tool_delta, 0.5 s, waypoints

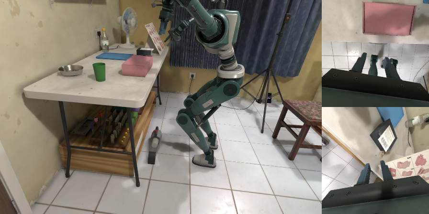R 62 270 1707, -62 72 31, -59 -69 43, 30. L 13 135 1249, -20 98 7, 31 0 95, 50. Base. Camera 1153, 2 47 88, 100 -4 0

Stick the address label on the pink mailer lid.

R490518587447537466500 L500500500 B500500500
